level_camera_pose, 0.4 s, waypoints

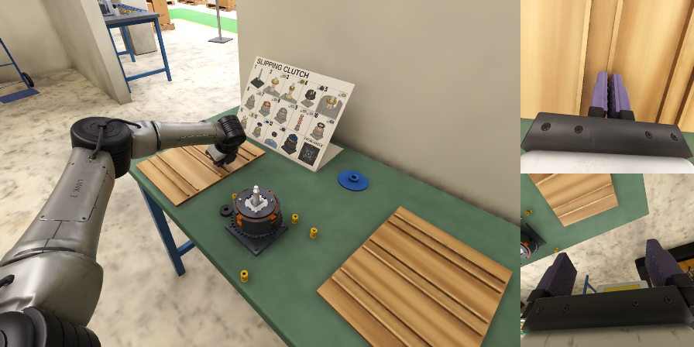R 320 177 109, 0 100 0, 51 0 -86, 94. L -144 538 693, -35 87 35, 71 0 70, 6. Base. Camera 569, 0 65 76, 100 0 0
R580544277500600500551500414094 L464634423465587535571500570006 B500500500

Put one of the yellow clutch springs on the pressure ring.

L461634428464587535569500572000
